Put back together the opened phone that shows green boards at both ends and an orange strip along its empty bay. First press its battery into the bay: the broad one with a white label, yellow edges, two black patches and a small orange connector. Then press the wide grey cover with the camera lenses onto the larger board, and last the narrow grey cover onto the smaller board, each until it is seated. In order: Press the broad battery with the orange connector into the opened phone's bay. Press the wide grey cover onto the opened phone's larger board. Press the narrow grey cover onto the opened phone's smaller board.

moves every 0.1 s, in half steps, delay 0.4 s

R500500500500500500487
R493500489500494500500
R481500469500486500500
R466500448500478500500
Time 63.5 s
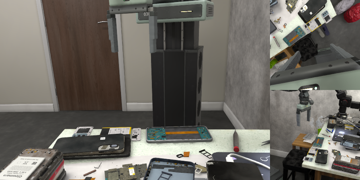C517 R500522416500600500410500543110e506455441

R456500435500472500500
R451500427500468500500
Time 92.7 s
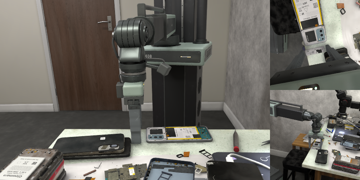C517 R500575391500600500494500400079e505508416

hold
hold
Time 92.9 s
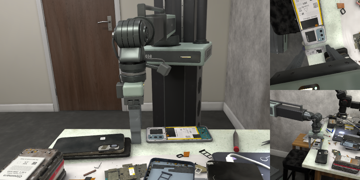C517 R500575391500600500494500400079e505508416

hold
hold
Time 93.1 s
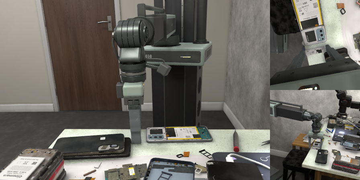C517 R500575391500600500494500400079e505508416

R500500500500500500493
hold
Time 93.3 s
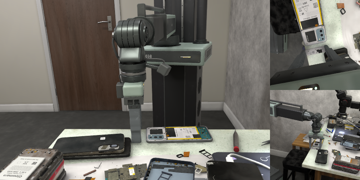C517 R500575391500600500494500400070e505508416

hold
R500498500
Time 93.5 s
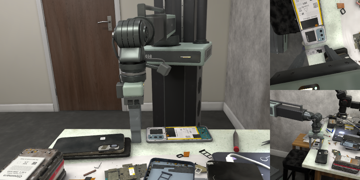C517 R500575391500600500494500400070e505508416

R500488500e500488500
R500476500e500478500
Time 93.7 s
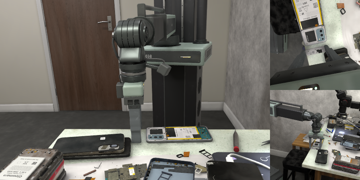C517 R500575391500600500494500400070e505508416

R500474500e500474500
R500482500e502484501
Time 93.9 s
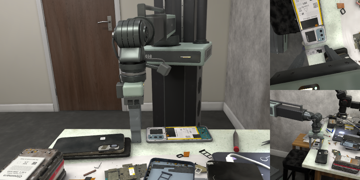C517 R500575391500600500494500400070e505508416

hold
hold
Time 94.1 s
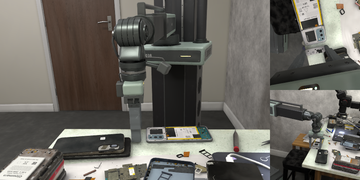C517 R500574391500600500494500400070e505507416

hold
hold
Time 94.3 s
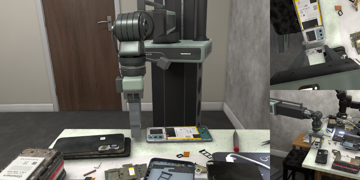C517 R500571391500600500494500400070e505505416

R525500497
R554500494
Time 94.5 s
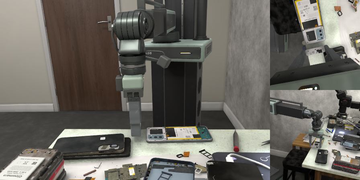C517 R500571391500600500494500400070e505504416

R581500492
R595500491
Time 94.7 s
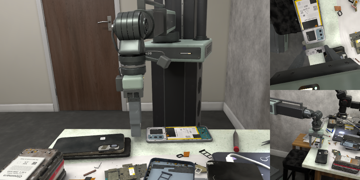C517 R500571391500600500494500400070e505504416

R603500489
R605500488
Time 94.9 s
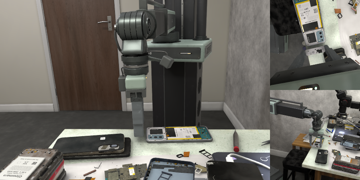C517 R503571391500600500494500400070e506504416

R603500487
R599500489
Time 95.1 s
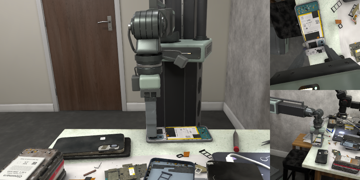C517 R512571390500600500494500400070e513504415

R581500492
R555500495
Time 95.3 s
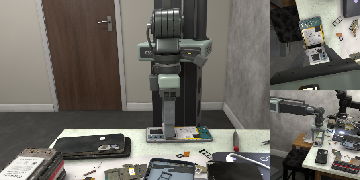C517 R523571389500600500494500400070e523504414

R528500496
hold
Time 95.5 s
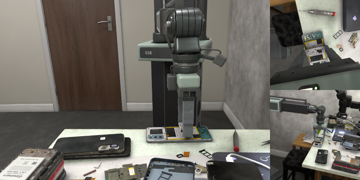C517 R534571387500600500494500400070e533504413

hold
hold
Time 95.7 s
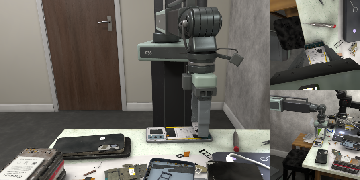C517 R542571387500600500494500400070e540504412

hold
hold
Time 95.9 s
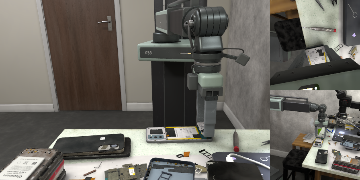C517 R545571386500600500494500400070e543504412

R500506500e500506500
R500514500e500514500
